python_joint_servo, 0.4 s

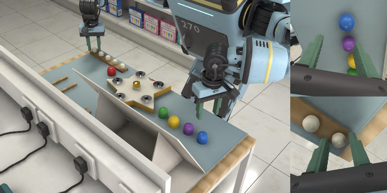R joints 133 89 -119 126 -96 81 -10, 355 -424 43, 0 1 -100, 74 -67 0, 34. L joints 126 61 -99 120 94 -87 -54, 432 283 118, 0 0 -100, 92 -39 1, 51. Torso joints 415. Base. Camera 1117 694 809, -55 -56 -62, -71 71 -1
right.servo_j([2.329, 1.556, -2.070, 2.197, -1.677, 1.409, -0.183])
right.gripper.move(0.034)
left.servo_j([2.204, 1.070, -1.727, 2.099, 1.645, -1.526, -0.949])
left.gripper.move(0.051)
torso.move(0.415)
base.move(0.000, 0.000, 0.000)

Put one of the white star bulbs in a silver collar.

right.servo_j([2.314, 1.554, -2.077, 2.193, -1.689, 1.389, -0.181])
